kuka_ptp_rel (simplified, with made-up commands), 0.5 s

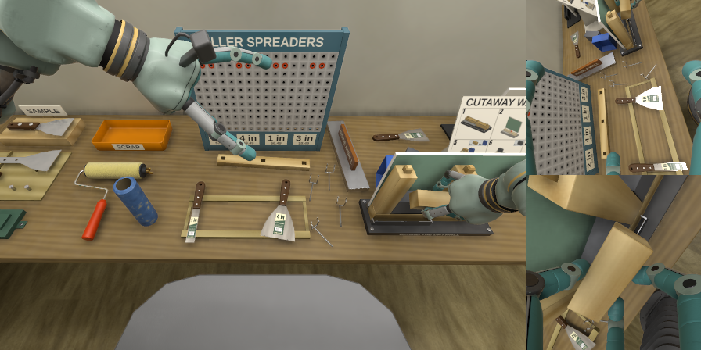R joints 76 85 -94 131 74 -73 -99, 411 -409 186, 44 -3 -90, -89 9 -44, 43, tips 0 -35 147, 21 16 144, -21 16 145. L joints 78 41 -48 128 -113 90 -111, 423 37 440, 22 -71 -67, -97 -20 -10, 142, tips 0 82 147, 71 -41 147, -71 -41 147. Torso joints 460. Base. Head 0 52. Camera 100 -2 689, 62 0 -78, 0 -100 0

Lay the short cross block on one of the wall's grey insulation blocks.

R: PTP_REL {A1 -0.19, A2 -0.79, A3 0.19, A4 -0.52, A5 0.07, A6 0.07, A7 -0.27}
R: GRIP(28.3)
L: PTP_REL {A1 0.03, A2 0.00, A3 0.02, A4 0.10, A5 -0.02, A6 0.02, A7 0.09}
